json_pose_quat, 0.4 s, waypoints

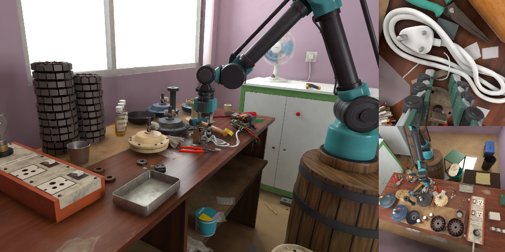R 708 -277 785, -1 0 -100, -79 61 1, 22. Camera 1030 716 1152, -24 -92 -30, -97 24 4
{"arm": {"position": [0.708, -0.277, 0.785], "rotation": [0.004, 0.442, -0.897, -0.001], "gripper": 0.022}}

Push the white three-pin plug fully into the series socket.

{"arm": {"position": [0.708, -0.276, 0.781]}}
